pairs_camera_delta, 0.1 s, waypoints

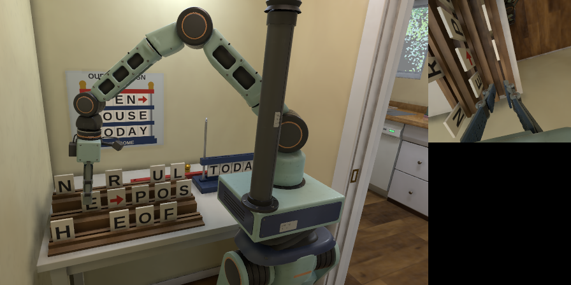R -383 159 833, -14 96 25, 39 29 -87, 24. Base. Camera 572, 6 -95 -30

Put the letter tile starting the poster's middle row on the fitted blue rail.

position x=-49 y=+23 z=-25 rotation rx=+0.9 ry=+0.4 rz=-1.4 | base forward=+0 left=-1 turn_left=+0.0
